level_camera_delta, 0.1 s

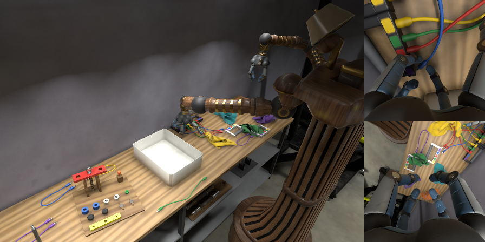R 583 683 1676, 0 100 0, -41 0 91, 44, tips 0 -32 178, 31 0 179, 0 31 178, -32 0 179. L 71 1149 1621, -1 100 -2, 97 1 -23, 163, tips 0 148 155, 20 0 180, 0 -34 132, -20 0 179. Base. Camera 1170, 3 54 84, 100 -5 0

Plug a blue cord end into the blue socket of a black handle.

R500500500500500500501t500500500i500500500m500500500r500500500 L496501500498496500499t500500500i508488501m500500500r500500500 B500500500
